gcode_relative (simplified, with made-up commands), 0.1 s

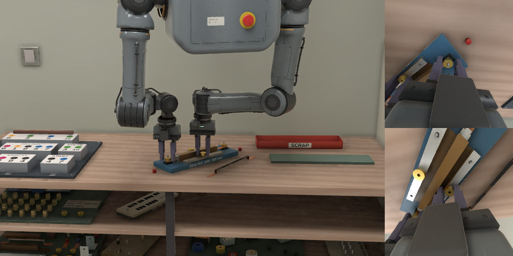R 334 -32 47, 1 0 -100, -36 -93 0, 26. L 309 111 47, 0 0 -100, 42 91 0, 32. Base. Camera -1661 488 713, 94 -23 -27, -24 -97 -1

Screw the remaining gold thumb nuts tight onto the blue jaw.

T1 G91 G1 X0.3 Y0.1 Z-0.1 A-0.1 B-0.2 C11.5 S35.5
T2 G91 G1 X-0.2 Y-0.1 Z-0.7 A0.1 B0.0 C11.9 S31.6
